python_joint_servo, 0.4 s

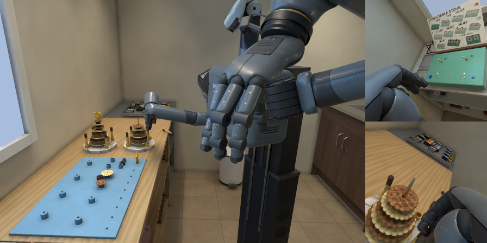R joints -30 28 24 127 -2 -105 98, 250 -592 135, 11 -9 -99, -41 -91 3, 6, tips 17 35 123, 25 58 124, 6 56 124, -13 41 60. L joints 80 139 -62 114 -71 72 -160, 393 441 476, 0 0 -100, -94 -34 0, 96, tips 17 13 122, 29 -106 123, 6 -107 125, -18 -107 121. Torso joints 739. Base. Camera 599 706 596, -38 -87 -30, -92 40 1
right.servo_j([-0.524, 0.495, 0.421, 2.215, -0.040, -1.836, 1.709])
right.gripper.move(0.006)
right.move_thumb(0.017, 0.035, 0.123)
right.move_index(0.025, 0.058, 0.124)
right.move_middle(0.006, 0.056, 0.124)
right.move_ring(-0.013, 0.041, 0.060)
left.servo_j([1.399, 2.431, -1.077, 1.985, -1.246, 1.252, -2.793])
left.gripper.move(0.096)
left.move_thumb(0.017, 0.013, 0.122)
left.move_index(0.029, -0.106, 0.123)
left.move_middle(0.006, -0.107, 0.125)
left.move_ring(-0.018, -0.107, 0.121)
torso.move(0.739)
base.move(0.000, 0.000, 0.000)

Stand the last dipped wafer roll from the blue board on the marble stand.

right.servo_j([-0.513, 0.495, 0.399, 2.210, -0.054, -1.841, 1.720])
right.gripper.move(0.000)
right.move_thumb(0.017, 0.038, 0.123)
right.move_index(0.024, 0.056, 0.124)
right.move_middle(0.006, 0.055, 0.123)
right.move_ring(-0.013, 0.041, 0.061)
left.servo_j([1.399, 2.429, -1.077, 1.984, -1.246, 1.252, -2.793])
